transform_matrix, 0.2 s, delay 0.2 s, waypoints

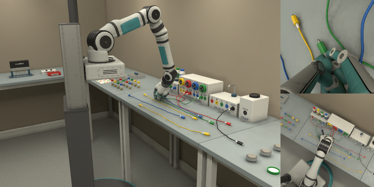R 484 312 14, -15 63 -77, 17 -75 -64, 21, tips 0 30 92, 9 -3 148, -4 -9 129, 7 -13 111, -9 -3 148. Base. Camera -125 -1477 578, 25 93 -27, 96 -27 -3
matrix: 0.974 0.174 -0.146 0.484 0.227 -0.745 0.627 0.312 0.000 -0.644 -0.765 0.014; gripper: 0.021; thumb: 0.000 0.030 0.092; index: 0.009 -0.003 0.148; middle: -0.004 -0.009 0.129; ring: 0.007 -0.013 0.111; little: -0.009 -0.003 0.148
base: 0.000 0.000 0.000

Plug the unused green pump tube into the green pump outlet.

matrix: 0.976 0.167 -0.139 0.483 0.218 -0.747 0.628 0.312 0.001 -0.644 -0.765 0.018; gripper: 0.024; thumb: 0.000 0.028 0.100; index: 0.006 -0.002 0.146; middle: -0.008 -0.012 0.123; ring: 0.010 -0.014 0.104; little: -0.005 -0.003 0.146
